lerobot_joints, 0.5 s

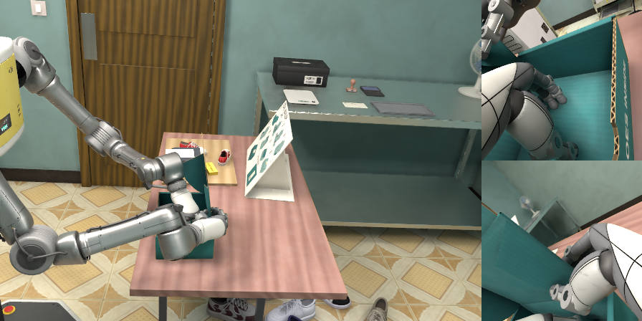R joints 25 12 -6 83 76 -50 23, 711 -64 139, -5 97 -25, 100 5 0, 5, tips 16 36 132, 24 56 134, 10 58 134, -11 62 129. L joints 34 16 -48 89 34 -60 4, 628 -18 18, 1 -1 -100, -62 78 -1, 60, tips 12 -12 134, 25 -88 135, 6 -89 135, -12 -89 131. Torso joints 809. Base. Camera 666 -1244 922, 9 89 -45, 99 -6 8
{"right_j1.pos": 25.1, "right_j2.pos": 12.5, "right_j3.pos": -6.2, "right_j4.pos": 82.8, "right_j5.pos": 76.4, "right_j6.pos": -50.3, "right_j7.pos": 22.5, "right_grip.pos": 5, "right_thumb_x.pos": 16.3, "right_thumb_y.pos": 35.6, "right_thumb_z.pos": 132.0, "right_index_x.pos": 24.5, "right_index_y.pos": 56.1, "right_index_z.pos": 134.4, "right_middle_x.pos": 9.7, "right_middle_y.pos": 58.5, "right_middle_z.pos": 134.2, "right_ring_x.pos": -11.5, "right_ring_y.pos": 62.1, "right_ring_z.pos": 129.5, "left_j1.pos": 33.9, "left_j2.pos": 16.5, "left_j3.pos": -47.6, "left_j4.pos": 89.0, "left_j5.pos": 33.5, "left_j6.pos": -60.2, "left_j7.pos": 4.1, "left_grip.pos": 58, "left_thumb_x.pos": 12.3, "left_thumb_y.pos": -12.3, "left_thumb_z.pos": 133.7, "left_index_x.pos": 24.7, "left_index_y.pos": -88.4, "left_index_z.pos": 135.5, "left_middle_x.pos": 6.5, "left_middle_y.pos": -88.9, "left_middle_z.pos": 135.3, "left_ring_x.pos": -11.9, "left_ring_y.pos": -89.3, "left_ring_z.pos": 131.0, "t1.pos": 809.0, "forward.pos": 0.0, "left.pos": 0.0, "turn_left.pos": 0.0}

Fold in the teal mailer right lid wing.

{"right_j1.pos": 25.3, "right_j2.pos": 12.5, "right_j3.pos": -6.2, "right_j4.pos": 82.6, "right_j5.pos": 76.5, "right_j6.pos": -50.3, "right_j7.pos": 22.5, "right_grip.pos": 17, "right_thumb_x.pos": 15.5, "right_thumb_y.pos": 28.1, "right_thumb_z.pos": 132.4, "right_index_x.pos": 25.3, "right_index_y.pos": 66.0, "right_index_z.pos": 134.0, "right_middle_x.pos": 10.2, "right_middle_y.pos": 68.1, "right_middle_z.pos": 133.7, "right_ring_x.pos": -11.5, "right_ring_y.pos": 69.9, "right_ring_z.pos": 130.2, "left_j1.pos": 33.6, "left_j2.pos": 16.3, "left_j3.pos": -47.8, "left_j4.pos": 87.7, "left_j5.pos": 33.9, "left_j6.pos": -59.1, "left_j7.pos": 3.4, "left_grip.pos": 53, "left_thumb_x.pos": 13.3, "left_thumb_y.pos": -18.3, "left_thumb_z.pos": 134.7, "left_index_x.pos": 24.3, "left_index_y.pos": -87.8, "left_index_z.pos": 135.5, "left_middle_x.pos": 6.5, "left_middle_y.pos": -93.2, "left_middle_z.pos": 137.1, "left_ring_x.pos": -11.8, "left_ring_y.pos": -89.4, "left_ring_z.pos": 131.0, "t1.pos": 808.3, "forward.pos": 0.0, "left.pos": 0.1, "turn_left.pos": 0.0}
